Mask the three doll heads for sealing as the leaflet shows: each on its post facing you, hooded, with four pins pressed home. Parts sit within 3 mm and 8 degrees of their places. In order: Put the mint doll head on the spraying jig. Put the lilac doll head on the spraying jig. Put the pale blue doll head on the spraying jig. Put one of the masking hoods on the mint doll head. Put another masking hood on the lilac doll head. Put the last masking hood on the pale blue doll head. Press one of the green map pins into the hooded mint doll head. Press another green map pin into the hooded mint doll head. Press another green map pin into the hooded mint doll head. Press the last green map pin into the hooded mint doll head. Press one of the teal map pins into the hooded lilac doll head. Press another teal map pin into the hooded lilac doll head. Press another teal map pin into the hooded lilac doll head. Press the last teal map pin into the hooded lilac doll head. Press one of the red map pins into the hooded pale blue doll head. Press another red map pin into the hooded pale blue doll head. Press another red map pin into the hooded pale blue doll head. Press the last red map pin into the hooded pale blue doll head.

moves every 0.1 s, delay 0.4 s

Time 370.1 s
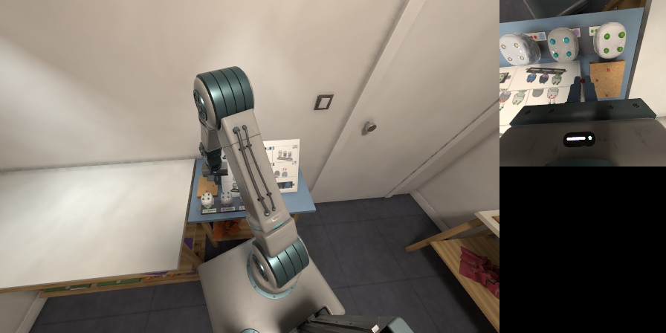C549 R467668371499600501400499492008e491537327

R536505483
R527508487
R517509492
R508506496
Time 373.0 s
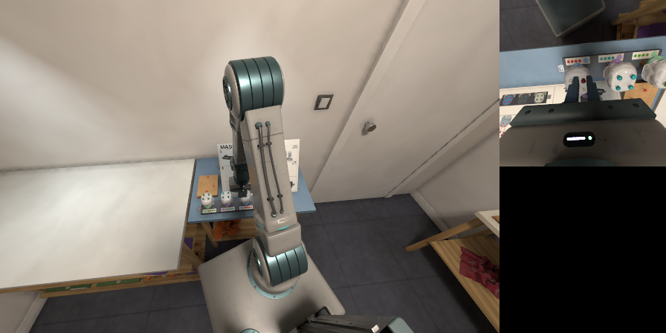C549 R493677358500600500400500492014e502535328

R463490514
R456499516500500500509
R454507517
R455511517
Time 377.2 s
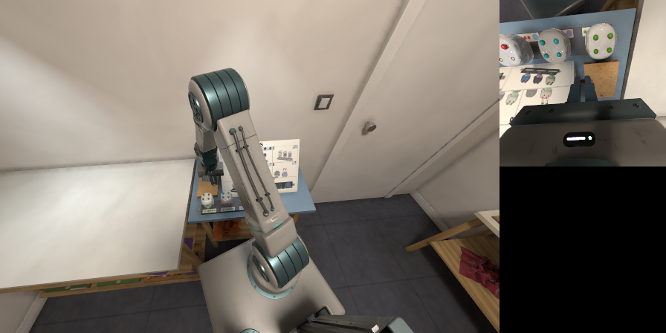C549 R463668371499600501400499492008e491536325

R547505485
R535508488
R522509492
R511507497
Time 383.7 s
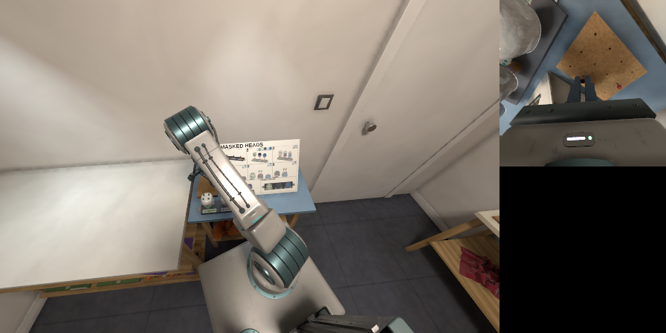C549 R451692387508600501423506564008e464563337

R531470479499482499500
R533474480499482499500
R534478482500483500500
R534482483500483500500
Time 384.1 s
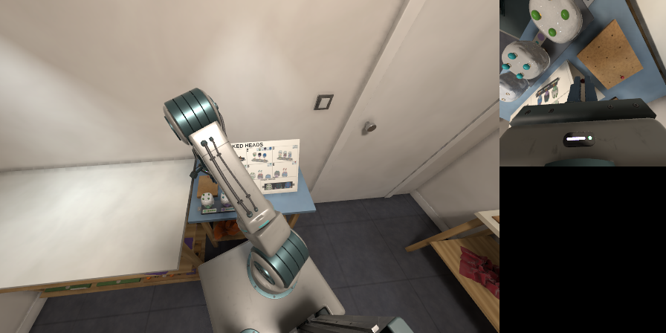C549 R460676380508600503413505549008e473547328

R535486485500482500500
R536490486500482500500
R536495487499482500500
R533501488499484499500
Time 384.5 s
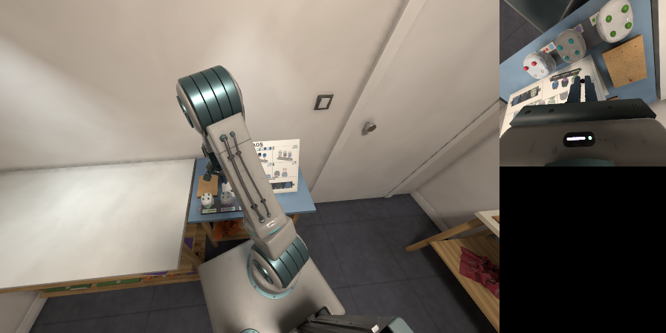C549 R474667371507600505403506524008e486536321

R524509492500489499500
R513514495500493500500
R505510498
hold
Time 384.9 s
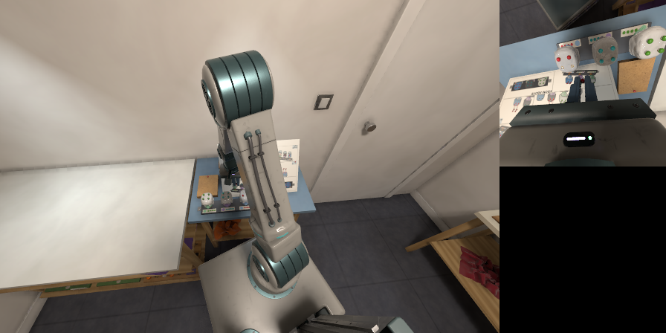C549 R489664365506600506400506498008e498531318

R500500500
hold
hold
R499504500
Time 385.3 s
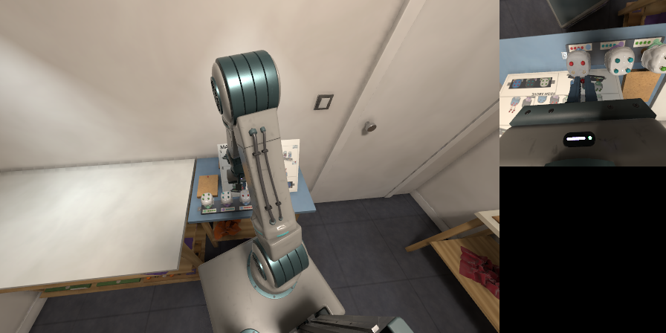C549 R493668364505600506401506492008e499532320

R498508499
R498511499
R500512500
R501512500
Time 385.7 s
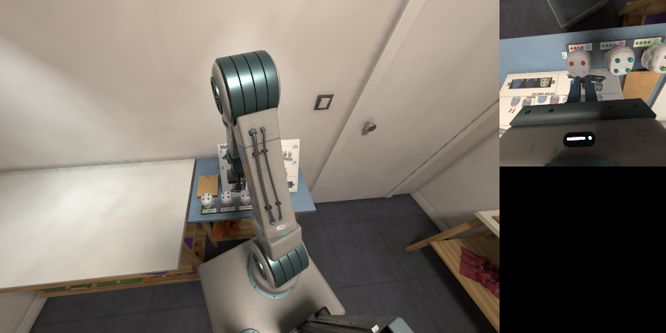C549 R493669364505600507401506492008e498532321

R500511500
R500511500
R501510501
R502509500
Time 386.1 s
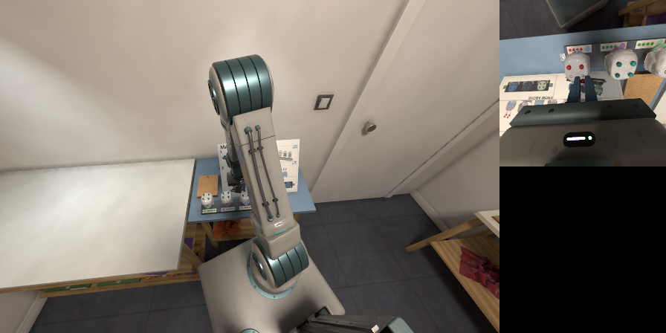C549 R493674364505600507401506492008e496535325

hold
hold
R501502500
R501501500500500500510
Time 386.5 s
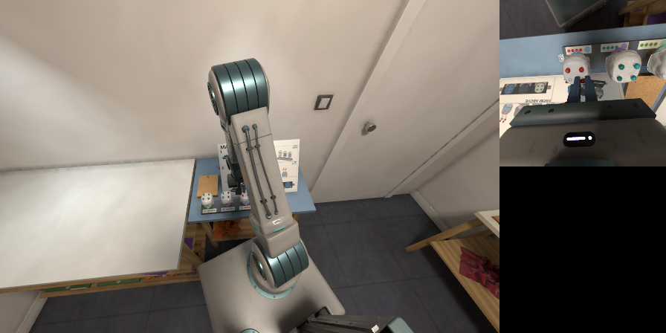C549 R492677364505600507401506492008e496537328

R501501500500500500506
hold
hold
R501499500
R500492501
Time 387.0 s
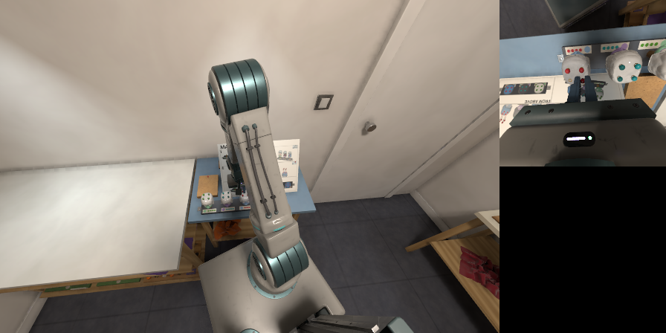C549 R493677364505600507401506492018e496536328

R498484502
R487480505
R474482509499500500500
R461489514
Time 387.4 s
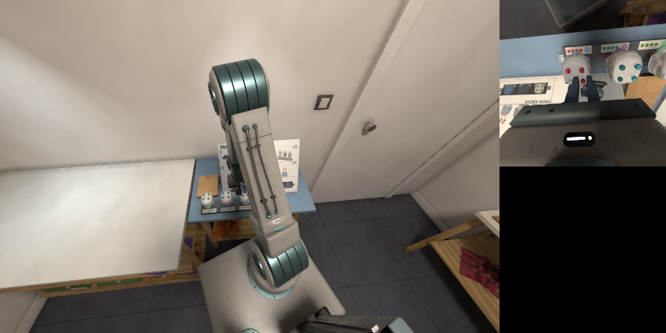C549 R493675364505600507401506492014e496536326

R454496517499500501509
R452502519498500502500
R453505521
R454508523499500501500
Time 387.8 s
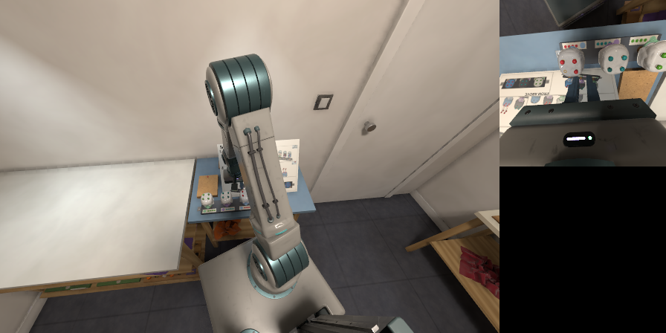C549 R485669367505600506401506492014e493534322

R455511525499500502500
R458513528499500502500
R462515531499500502500
R466518534499500502500
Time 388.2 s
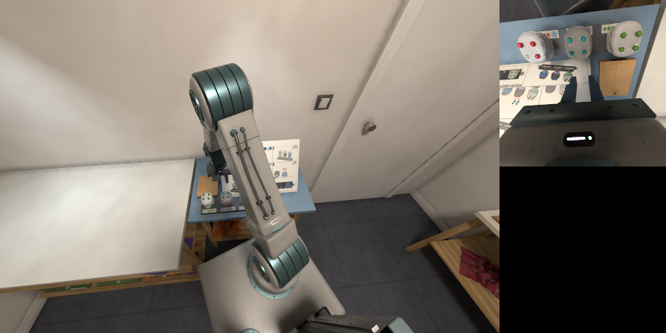C549 R464669376504600504400504492023e484541328

R472522537499500501500
R482526535499500501500
R490529530
R497526519500500501500
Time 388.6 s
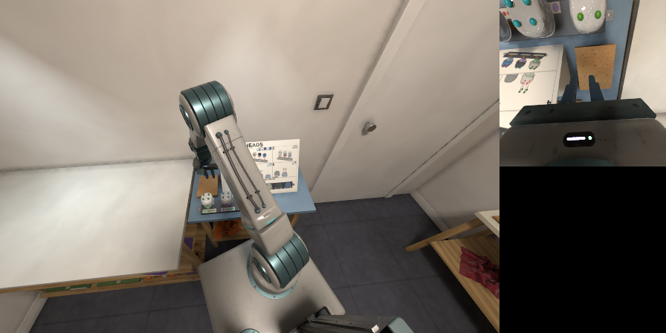C549 R447675389501600502400501491023e475554338

R500521508
R500511501
R500503500
R500500500
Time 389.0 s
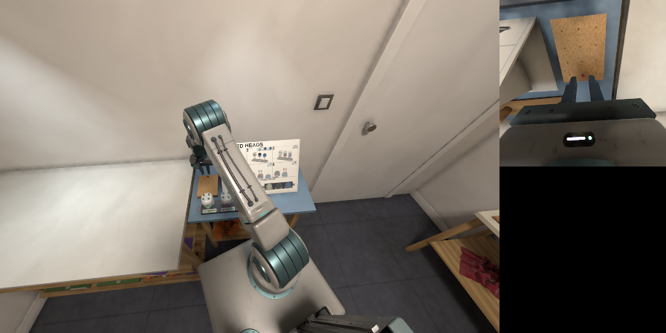C549 R440687403501600500400501491023e472569348

hold
R500501500
R501506499
R501510499
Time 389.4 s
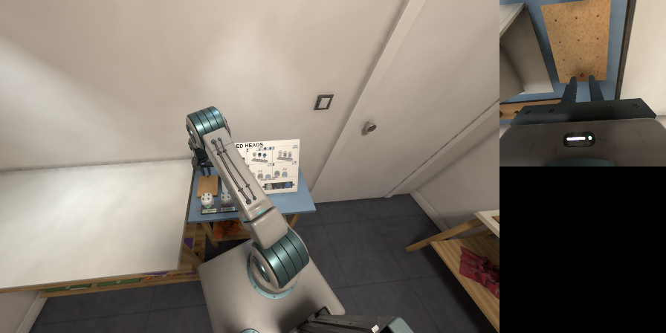C549 R440691404500600500400500491023e471571349

R501512500
R500510501
R500507500
R500504500
hold
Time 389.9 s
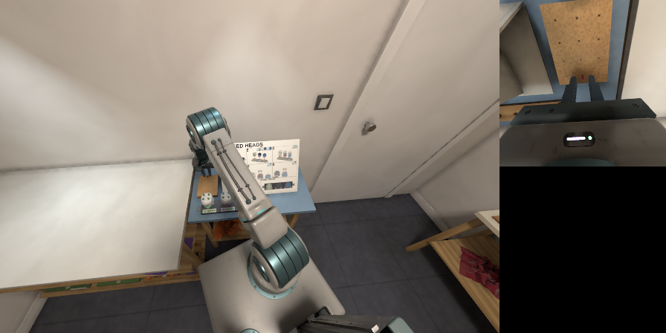C549 R440694403500600500400500491023e471573350

R500500500
R500500500500500500478
hold
hold
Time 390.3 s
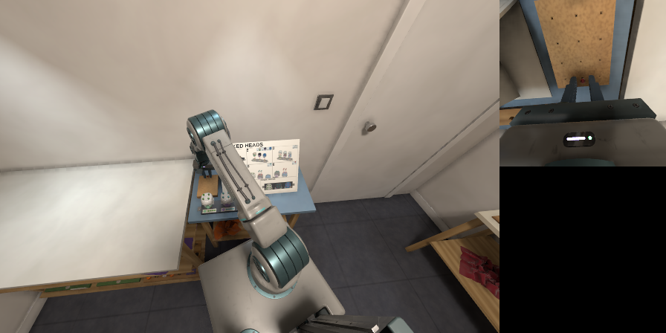C549 R440697404500600500400500491023e470575351

hold
R500498500
R500489499
R500478496
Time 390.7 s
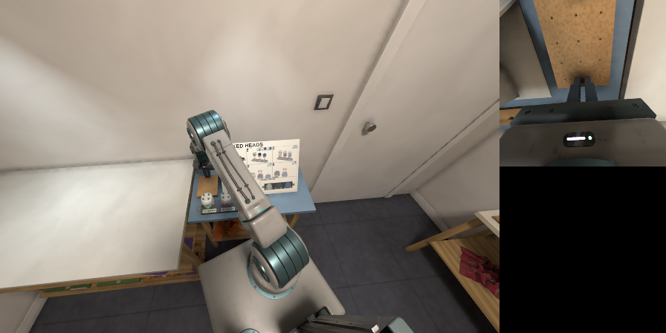C549 R440697404500600500400500491008e470575351

R502468485e509471487
R505462474
R514463466
R523468462
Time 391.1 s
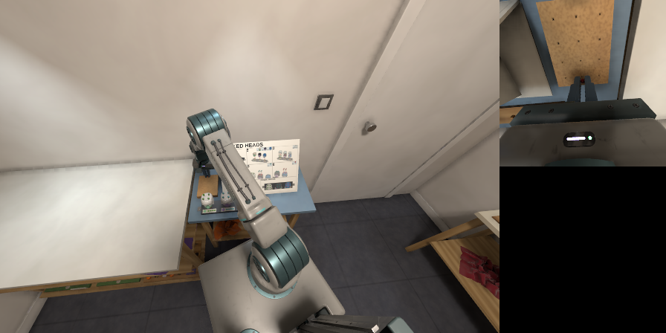C549 R440690402500600500400500491008e471571349

R532473464
R538475468
R543478472
R546480475
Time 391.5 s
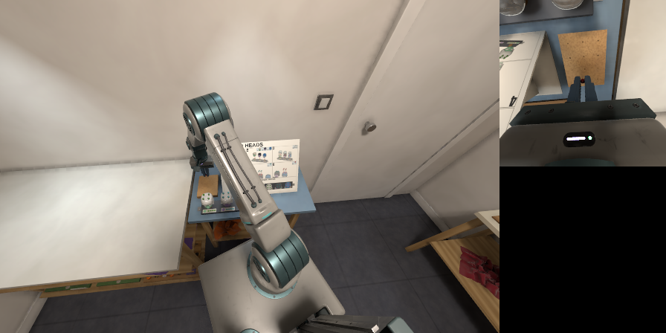C549 R447676387500600501400500491008e477553339

R549483478
R550485481
R552488483
R552492484
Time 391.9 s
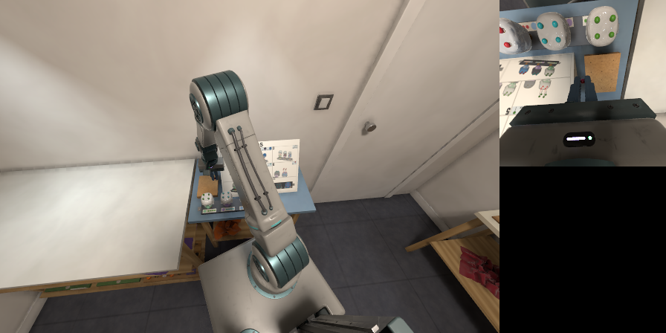C549 R463667377500600501400500491008e489539328

R550500486
R545508489
R530514493
R515517496500500500500
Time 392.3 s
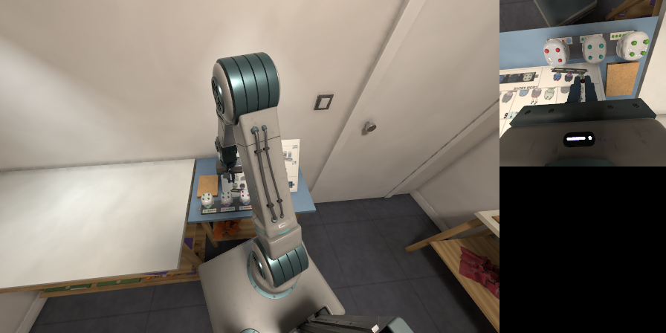C549 R485662368500600500400500492008e502531321

R505512499
R501504500
hold
hold
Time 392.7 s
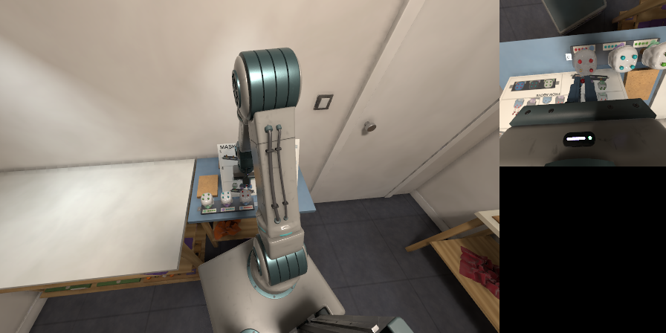C549 R499667364500600500400500492008e507531323

R499504500
R499508500
R499511499
R500512499
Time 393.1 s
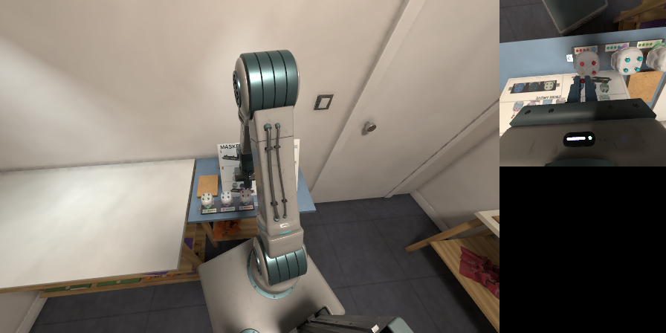C549 R499668364500600500400500492008e507532324

R500512500
R500511500
R500511500
R500510500
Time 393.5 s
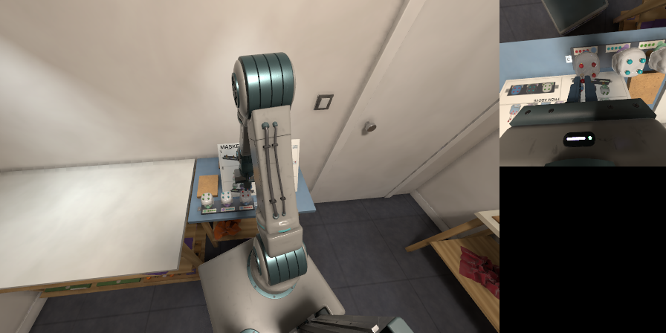C549 R499673364500600500400500492008e506534327

R500508500
hold
hold
R500502500
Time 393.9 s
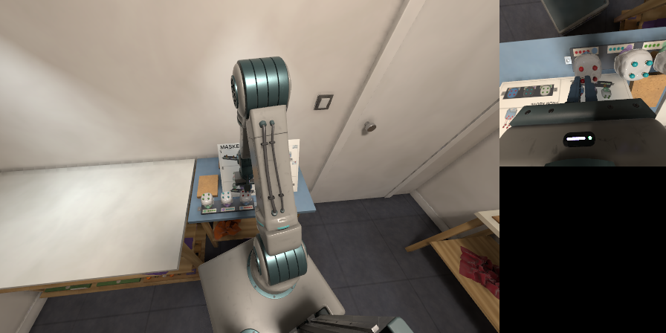C549 R499677365500600500400500491008e505537331

R500501500500500500510
R500500500500500500506
R500498499
R500492498
R500485496
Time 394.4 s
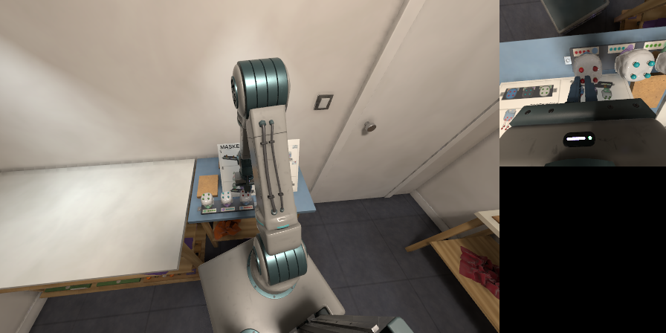C549 R499677365500600500400500491013e505537331

R501477488
R502471480500500500540
R503469475500500500540
R504472474500500500540
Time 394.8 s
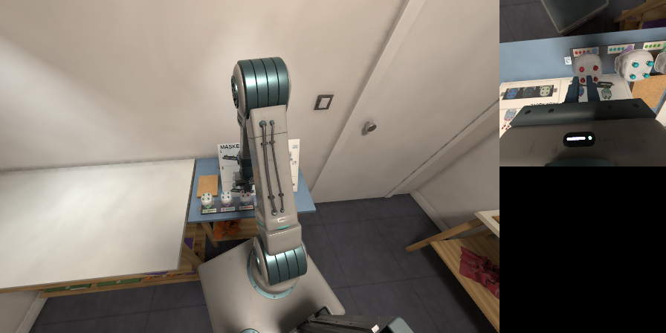C549 R499674364500600500400500491014e506534328

R503480478499500500514
R502489484
R500496492
R500499498
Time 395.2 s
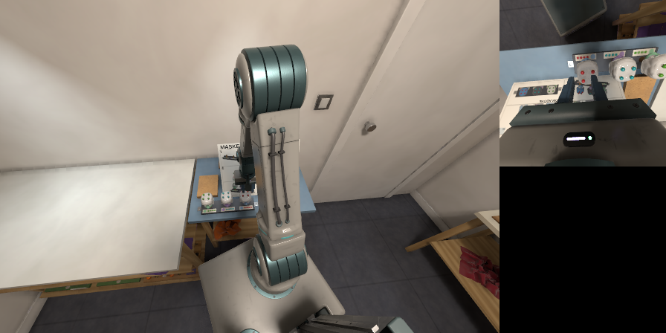C549 R500662355499600501400500492055e510526311

hold
hold
hold
hold
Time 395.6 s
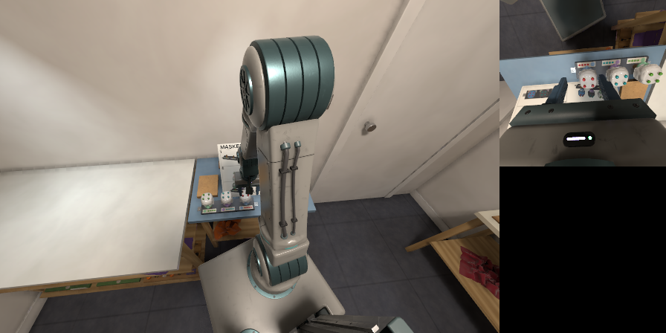C549 R500658349499600500400499492060e511524305

hold
hold
hold
hold
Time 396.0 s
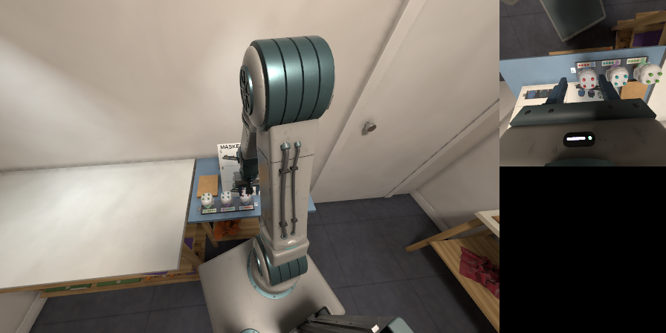C549 R500658349499600500400499492060e511524305

hold
hold
hold
hold
